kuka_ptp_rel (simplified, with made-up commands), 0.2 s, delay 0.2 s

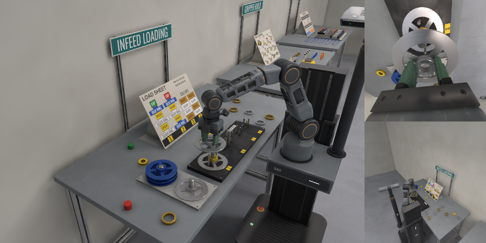R joints 39 20 90 0 70 -39, 425 -296 162, 0 1 -100, 0 100 1, 42. Torso joints 448. Base. Camera 1349 209 824, -72 -51 -48, -57 82 -1

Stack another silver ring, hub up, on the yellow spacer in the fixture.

PTP_REL {A1 0.57, A2 -0.84, A3 1.52, A4 0.01, A5 -0.69, A6 -0.58}
GRIP(30.0)
